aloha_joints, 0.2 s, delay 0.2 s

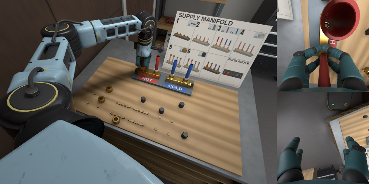R joints 150 54 -129 92 -58 102 120, 447 -319 360, 0 0 -100, 0 100 0, 112, tips 19 -66 131, 19 66 131, -19 66 131, -19 -66 131. L joints 77 64 -80 83 -95 87 -137, 512 402 86, -1 0 -100, -91 -43 1, 0, tips 21 4 128, 19 -9 130, -19 -5 129, -19 11 130. Torso joints 729. Base. Head 44 53. Camera 109 53 561, 43 42 -80, 69 -72 0
[1.335, 1.118, -1.400, 1.445, -1.663, 1.517, -2.383, 0.00, 0.021, 0.004, 0.128, 0.019, -0.009, 0.130, -0.019, -0.005, 0.129, -0.019, 0.011, 0.130, 2.614, 0.941, -2.250, 1.601, -1.016, 1.784, 2.087, 1.00, 0.019, -0.066, 0.131, 0.019, 0.066, 0.131, -0.019, 0.066, 0.131, -0.019, -0.066, 0.131, 0.729, 0.000, 0.000, 0.000, 0.763, 0.922]

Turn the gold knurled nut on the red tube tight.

[1.335, 1.117, -1.397, 1.443, -1.662, 1.520, -2.347, 0.00, 0.020, 0.005, 0.128, 0.019, -0.002, 0.127, -0.019, -0.002, 0.126, -0.019, 0.002, 0.126, 2.614, 0.942, -2.250, 1.601, -1.017, 1.784, 2.086, 1.00, 0.019, -0.066, 0.131, 0.019, 0.066, 0.131, -0.019, 0.066, 0.131, -0.019, -0.066, 0.131, 0.729, 0.000, 0.000, 0.000, 0.763, 0.922]
